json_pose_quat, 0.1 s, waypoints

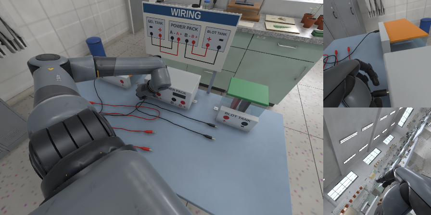R 510 -44 569, 71 69 12, 68 -72 12, 96, tips 17 -13 122, 29 106 123, 6 107 125, -18 107 121. L 407 523 43, 35 19 -92, 63 -77 8, 13, tips 17 -26 107, 26 -66 109, 6 -43 75, -13 -40 67. Base. Head 49 49. Camera 101 59 566, 43 50 -75, 75 -66 0
{"right": {"position": [0.510, -0.044, 0.569], "rotation": [0.237, -0.597, -0.286, -0.711], "gripper": 0.096, "thumb": [0.017, -0.013, 0.122], "index": [0.029, 0.106, 0.123], "middle": [0.006, 0.107, 0.125], "ring": [-0.018, 0.107, 0.121]}, "left": {"position": [0.407, 0.523, 0.043], "rotation": [0.028, -0.921, -0.334, -0.199], "gripper": 0.013, "thumb": [0.017, -0.026, 0.107], "index": [0.026, -0.066, 0.109], "middle": [0.006, -0.043, 0.075], "ring": [-0.013, -0.040, 0.067]}, "base": [0.000, 0.000, 0.000], "head": [0.853, 0.849]}

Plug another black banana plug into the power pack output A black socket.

{"right": {"position": [0.510, -0.043, 0.569]}, "left": {"position": [0.408, 0.523, 0.043], "rotation": [0.029, -0.919, -0.336, -0.204], "gripper": 0.005, "thumb": [0.017, -0.031, 0.107], "index": [0.026, -0.059, 0.109], "middle": [0.006, -0.043, 0.074]}, "base": [0.000, 0.000, -0.001], "head": [0.850, 0.849]}
